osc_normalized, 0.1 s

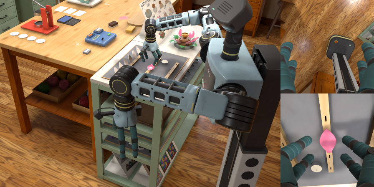R 329 -567 941, -4 -8 -100, 87 -50 1, 50, tips 19 -33 131, 19 33 131, -19 33 131, -19 -33 131. L 431 348 1190, 0 0 -100, 24 -97 0, 112, tips 19 66 131, 19 -66 131, -19 -66 131, -19 66 131. Base. Camera 393 1105 1918, -1 -81 -59, -100 -1 3

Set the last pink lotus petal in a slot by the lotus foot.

[0.003, 0.006, -0.036, 0.000, 0.007, 0.007, 0.10, 0.000, 0.000, 0.000, 0.000, 0.000, 0.000, 0.000, 0.000, 0.000, 0.000, 0.000, 0.000, 0.000, 0.000, 0.000, 0.000, 0.000, 0.000, -1.00, 0.000, 0.000, 0.000, 0.000, 0.000, 0.000, 0.000, 0.000, 0.000, 0.000, 0.000, 0.000, 0.000, 0.000, 0.000]
